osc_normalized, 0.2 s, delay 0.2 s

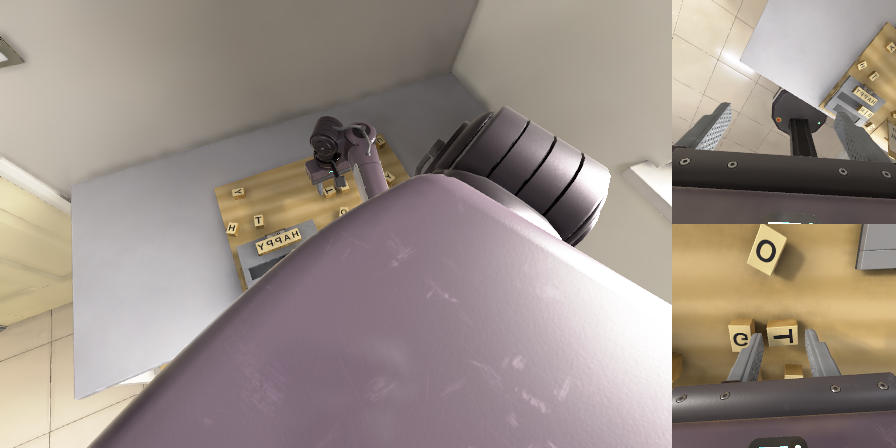R 410 -397 54, 0 0 -100, 42 91 0, 44. L 546 191 542, 0 0 -100, 0 -100 0, 110. Base. Head -50 64. Camera 96 -49 759, 28 -34 -90, -77 -64 0

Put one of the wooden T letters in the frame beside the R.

[0.003, -0.002, -0.023, 0.000, 0.000, 0.000, 0.20, 0.000, 0.000, 0.000, 0.000, 0.000, 0.000, -1.00, 0.000, 0.000, 0.000, 0.000, 0.000]
